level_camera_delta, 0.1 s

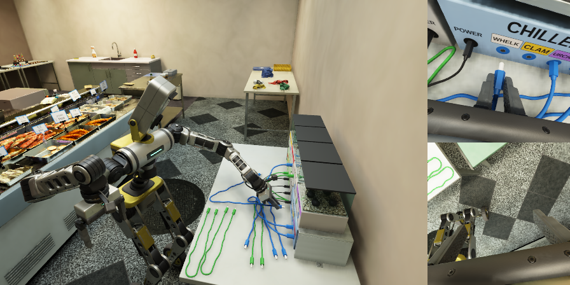R -326 549 532, 0 100 0, -52 0 -86, 110. L 305 845 963, 65 75 -14, -21 0 -98, 16. Base. Camera 911, -1 45 89, 100 2 0

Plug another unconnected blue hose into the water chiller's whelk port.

R500500500 L516516498500501500484 B500500500
